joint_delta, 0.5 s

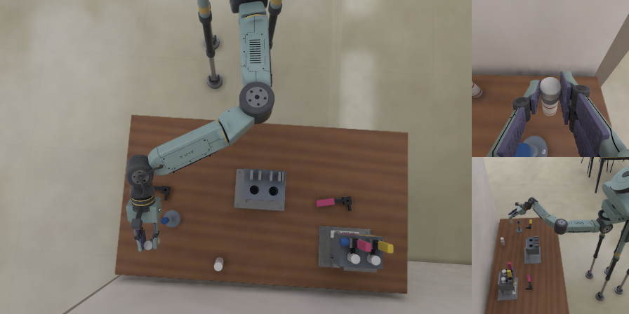R joints -1 96 90 73 136 69 -71, 928 -393 156, 82 -14 -56, -18 -98 -1, 26. Torso joints 618. Base. Camera 825 -119 1146, -12 2 -99, 13 99 0

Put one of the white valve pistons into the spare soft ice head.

R358557456681456606453474
